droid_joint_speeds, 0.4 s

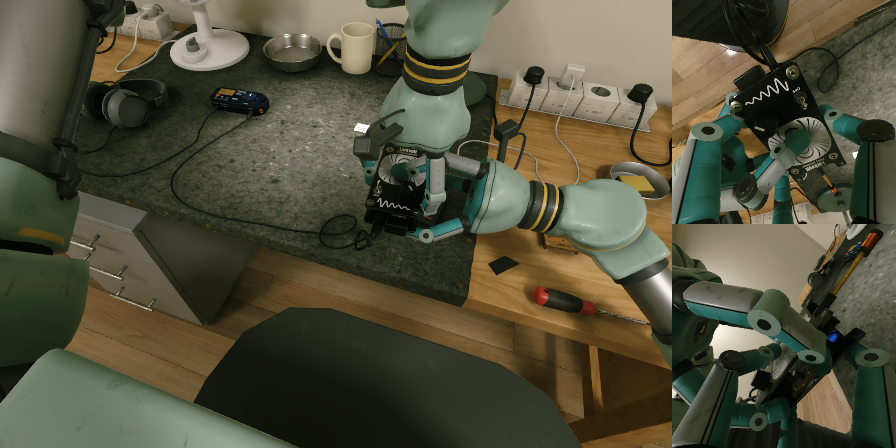R joints 43 30 -46 111 -78 50 -65, 434 56 158, -5 100 0, 0 0 -100, 60, tips 0 -12 146, 38 33 146, -39 34 147. L joints 117 20 -106 107 -95 91 147, 437 43 151, 2 -1 -100, -4 100 -1, 66, tips 0 49 147, 31 -21 147, -30 -21 147. Torso joints 223. Camera 97 25 489, 58 21 -79, 33 -94 0

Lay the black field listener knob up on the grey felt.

[-0.04, 0.07, 0.06, 0.00, 0.07, 0.07, -0.11, 0.29, 0.000, -0.097, -0.001, 0.044, 0.007, 0.000, -0.044, 0.006, 0.000, 0.01, 0.04, -0.01, 0.03, 0.00, 0.00, -0.02, 0.55, 0.000, 0.000, 0.000, 0.000, 0.000, 0.000, 0.000, 0.000, 0.000, 0.000]
